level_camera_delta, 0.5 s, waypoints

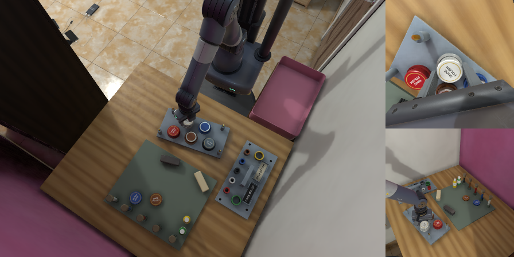R -15 1064 433, 1 100 -1, 82 0 57, 55. Base. Camera 1116, 1 94 34, 100 -1 0

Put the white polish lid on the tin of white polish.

R500507500500500500490 B500500500
